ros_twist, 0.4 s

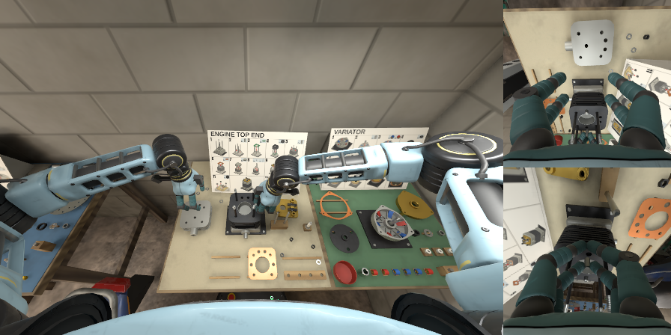R 403 -34 962, 6 25 -97, -99 -8 -8, 0, tips 19 -8 130, 19 7 129, -19 11 132, -19 -11 132. L 402 194 1015, 0 0 -100, 100 -1 0, 57, tips 19 37 131, 19 -37 131, -19 -37 131, -19 36 131. Base. Head 0 52. Camera 129 1 1526, 62 0 -79, 0 -100 0

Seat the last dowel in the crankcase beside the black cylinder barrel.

right_twist: {linear: {x: -0.001, y: 0.000, z: -0.001}, angular: {x: 0.00, y: 0.00, z: 0.00}}
right_gripper: {position: 0.000}
right_thumb: {thumb_x: 0.000, thumb_y: 0.009, thumb_z: -0.002}
right_index: {index_x: 0.000, index_y: -0.012, index_z: -0.006}
right_middle: {middle_x: 0.000, middle_y: -0.010, middle_z: -0.006}
right_ring: {ring_x: 0.000, ring_y: 0.010, ring_z: -0.006}
left_twist: {linear: {x: -0.003, y: 0.012, z: -0.009}, angular: {x: 0.00, y: 0.00, z: 0.00}}
left_gripper: {position: 0.057}
left_thumb: {thumb_x: 0.000, thumb_y: 0.000, thumb_z: 0.000}
left_index: {index_x: 0.000, index_y: 0.000, index_z: 0.000}
left_middle: {middle_x: 0.000, middle_y: 0.000, middle_z: 0.000}
left_ring: {ring_x: 0.000, ring_y: 0.000, ring_z: 0.000}
cmd_vel: {linear: {x: 0.000, y: 0.000}, angular: {z: 0.000}}
head: {pan: 0.00, tilt: 0.00}
